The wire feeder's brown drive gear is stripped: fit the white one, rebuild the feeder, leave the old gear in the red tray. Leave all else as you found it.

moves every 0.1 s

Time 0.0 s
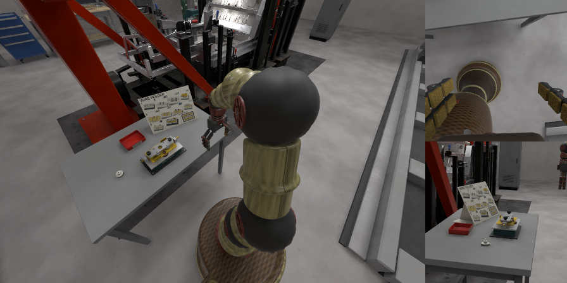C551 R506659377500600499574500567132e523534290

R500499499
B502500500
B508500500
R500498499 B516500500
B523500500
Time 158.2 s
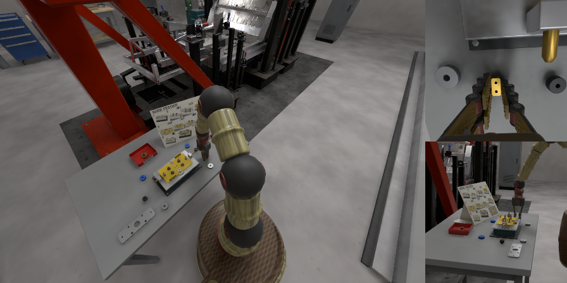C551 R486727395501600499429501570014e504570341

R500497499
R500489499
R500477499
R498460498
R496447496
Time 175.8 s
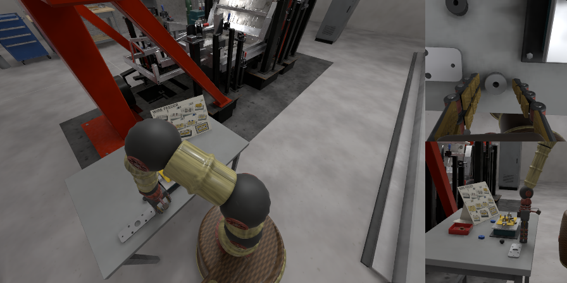C551 R432725310500600500564500577057e473560294

R501501500500500501474
R501500500
hold
hold
hold
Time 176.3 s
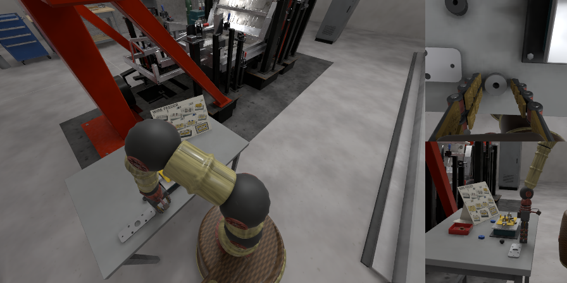C551 R432726311500600500564501577047e472561294

hold
hold
hold
hold
hold
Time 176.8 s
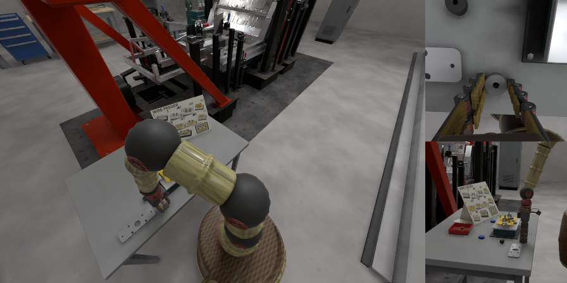C551 R432726311500600500564501577038e472561294

R501497500500500500490
R502488500
R502477501500501500500
R502460506500504500500
R504449514500508500500
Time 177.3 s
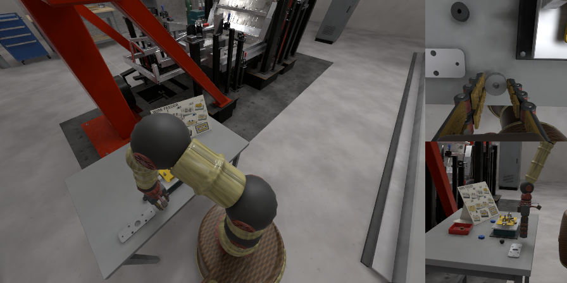C551 R432715312499600500566501575037e479555293

R505445528500513500500
R508450541499516499500
R509460553499517499500
R509469560500517499500
R510480563501517499500
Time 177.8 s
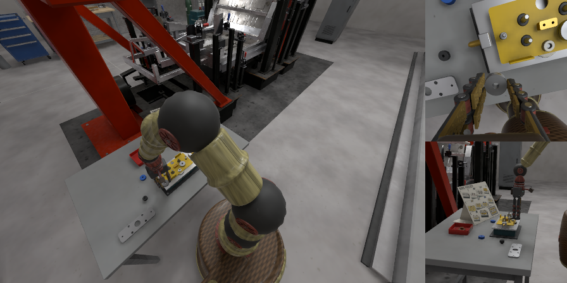C551 R435694336499600498584502554037e492546296

R510488561501517499500
R510498553501514499500
R508506541501511499500
R505512524
R502513509
